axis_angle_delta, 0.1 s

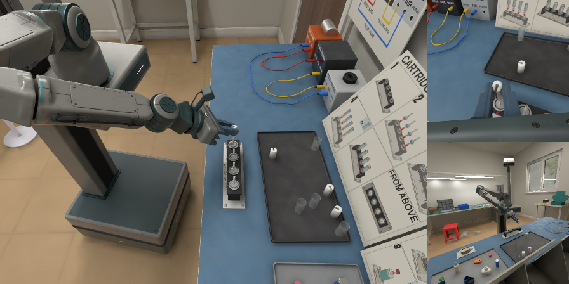R 533 -79 117, 66 47 -59, 58 -81 0, 13. Base. Camera 617 -579 652, -18 63 -76, 97 22 -4

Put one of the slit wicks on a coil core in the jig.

position: 0.0 0.0 -0.3; gripper: 0.0
base: 0.0 0.0 0.0
